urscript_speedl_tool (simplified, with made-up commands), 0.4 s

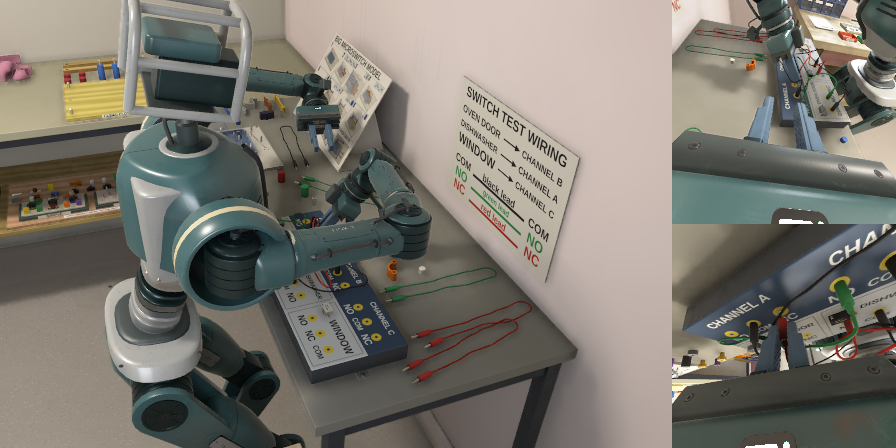R -11 853 1212, -57 82 -2, 3 0 -100, 10. L -11 753 1438, 17 35 -92, -98 0 -18, 27. Base. Camera 1750, 2 57 82, 100 -3 0

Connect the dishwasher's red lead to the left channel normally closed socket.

right: speedl(in_tool([0.007, 0.000, 0.010, 0.00, 0.00, 0.00]), a=5)
right: rq_move(254)
left: speedl(in_tool([0.000, 0.000, 0.000, 0.00, 0.00, 0.00]), a=5)
left: rq_move(193)
set_base([0.000, 0.000, 0.000])
